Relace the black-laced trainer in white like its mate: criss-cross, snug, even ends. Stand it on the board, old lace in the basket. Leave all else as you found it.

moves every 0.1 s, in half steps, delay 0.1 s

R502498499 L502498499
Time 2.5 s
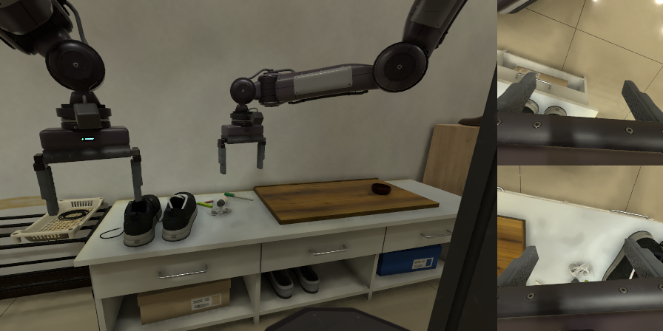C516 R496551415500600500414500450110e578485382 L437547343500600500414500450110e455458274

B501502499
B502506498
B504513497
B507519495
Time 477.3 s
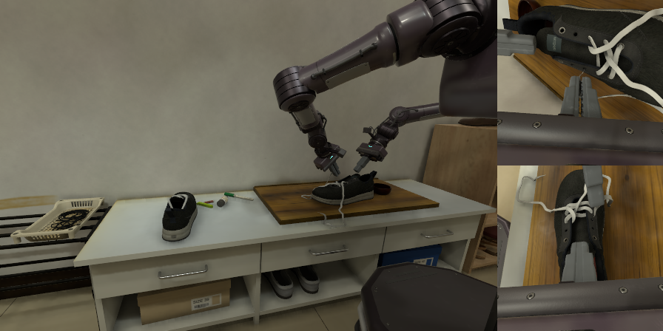C516 R614573492445581479465501594000e715495472 L595575493556576534431565469003e528494406

R495528497514500469500
R502534499506500486500
R506538500
R509540502 L502500499499500498500
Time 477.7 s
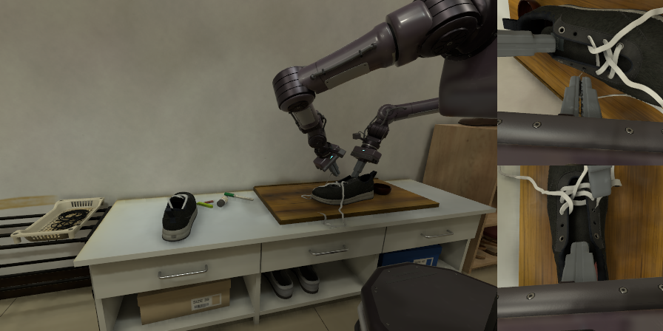C516 R613580492459590484465500594000e707495474 L595575493556576534431565469003e528494406

R509542502 L501504502489504491500
R508540500 L501506504477506484500
R504524501 L501504504474508483500
R502506501 L501504502476508482500
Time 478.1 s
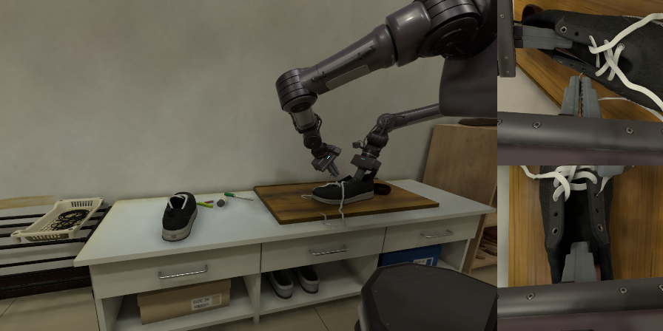C516 R615588493459590484465500594000e705497473 L595577494564574521436567462003e532495413

R502498499502502499500 L498504501476508482500
L500504500477508484500
R501498498500500500500 L502504501475508485500
L502506501475508485500
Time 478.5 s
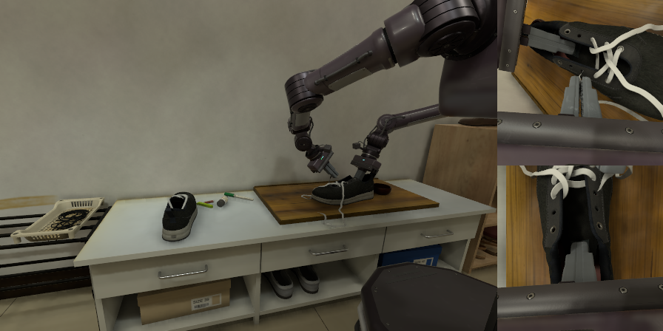C516 R615588493459590485465500594000e706498473 L595578495575566503443567453003e541495425

L504506499477508486500
L503506497477508486500e604488576
L501502502480506487500
L498498507482504489500
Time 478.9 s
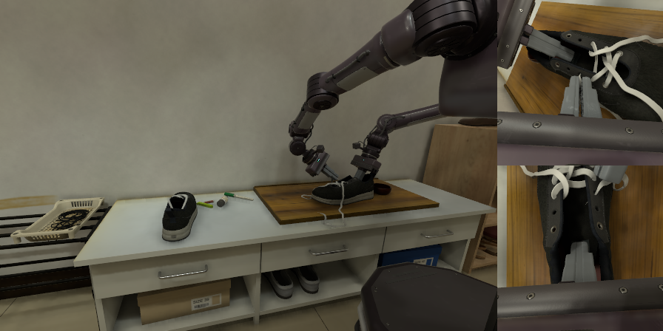C516 R615588493459590485465500594000e706497473 L596580495581557488447564445003e561493440

L501500498480504489500
L505502488479504494500
L505504488484498503500e502504499
L504502493491494517500e476474505
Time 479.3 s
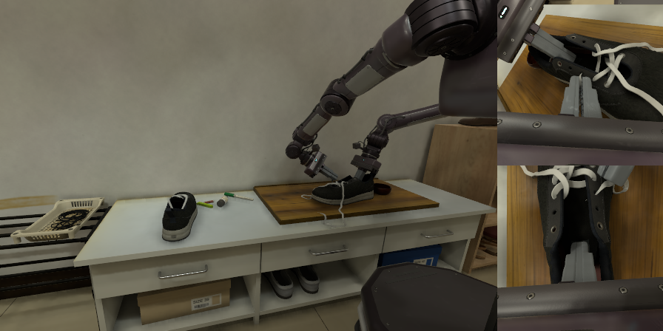C516 R615588493459590485465500594000e706497473 L596580495583552479448558437003e569497441

L505498494491494528500
L506498492492494529500
L506498492493494527500
L506496492495496520500
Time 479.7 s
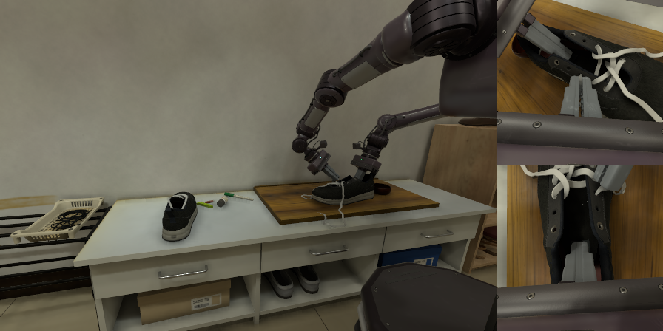C516 R615588493459590485465500594000e706497473 L597581495572566480441543431003e564490443

L506496492498498513500
Le509502504
hold
hold
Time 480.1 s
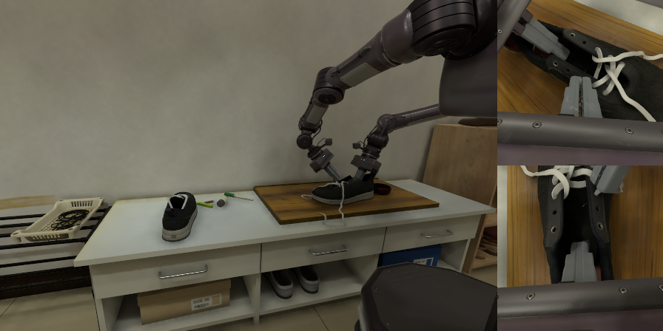C516 R615588493459590485465500594000e706497473 L598580494568570479439538430003e563489443

hold
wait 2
L502496493
hold
hold
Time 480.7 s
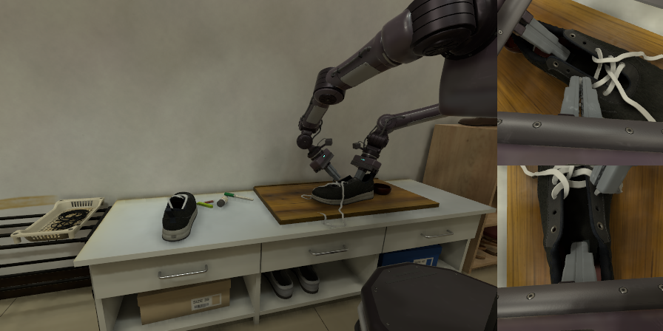C516 R615588493459590485465500594000e706497473 L598580494568570479439538430003e562489442

hold
hold
L499498498502502491500
L498498499505504480500
L496498499506504477500
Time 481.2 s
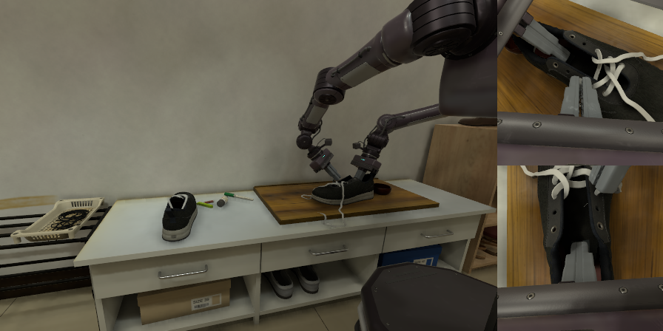C516 R615588493459590485465500594000e706497473 L598580494571567479441542431003e565490443

L494496500506504479500
L498496499504504486500
hold
L503498495
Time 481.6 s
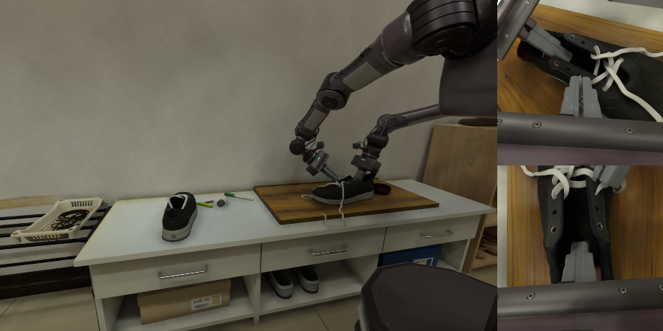C516 R615588493459590485465500594000e706497473 L596580494579558479445551435002e567493443

hold
hold
L501496496490496509500
L501496496482490518500
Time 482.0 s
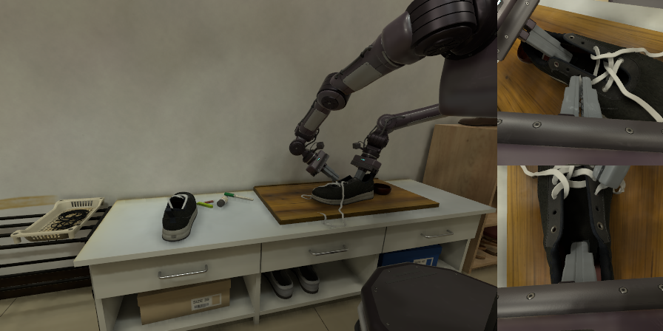C516 R615588493459590485465500594000e706497473 L596580494578558479444550434002e567493443

L503496497481488520500
L503496497481490520500
L503496497479490521500
L503496495480490523500
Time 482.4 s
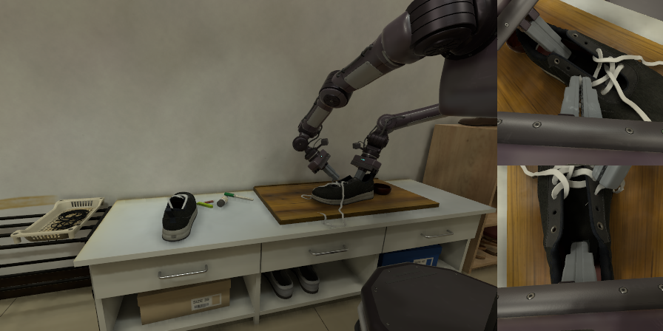C516 R615588493459590485465500594000e706497473 L597580494571566475444531423002e571490445

L503496495481490522500
L503496495481490520500
L505498494479490521500
L505498496479490521500
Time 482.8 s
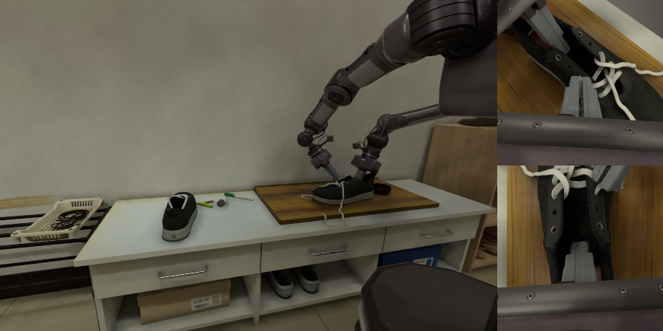C516 R615588493459590485465500594000e706497473 L597580494561573470447509415002e576489447

L503498495481490520500e537508504
L504496491483490520500e548522499
L505496490491494511500e536522496
L505496494497498503500
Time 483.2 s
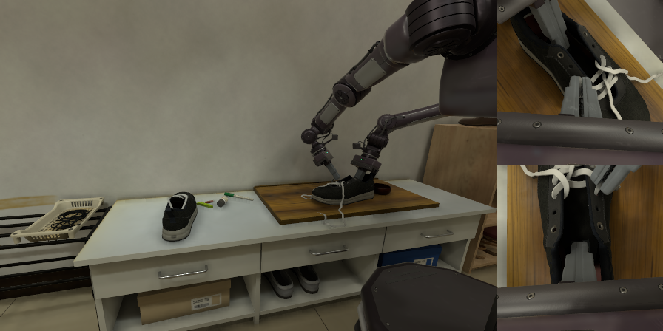C516 R615588493459590485465500594000e706497473 L598580493553577463454489412002e585492447

hold
L499498496
hold
hold
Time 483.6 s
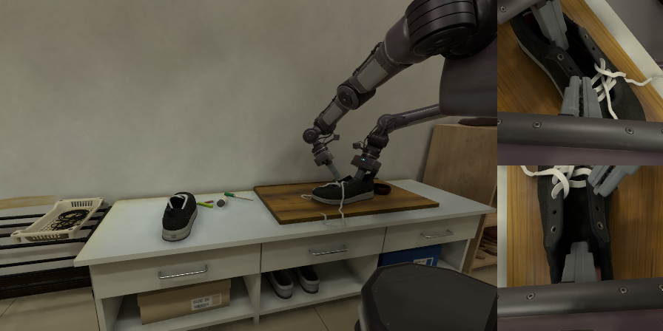C516 R615588493459590485465500594000e706497473 L598580493552577463454489412002e585492447

L499498498505502494500
L500498500509506489500e482496501
L499498498513506488500e471488502
L499496498511506488500e469486501
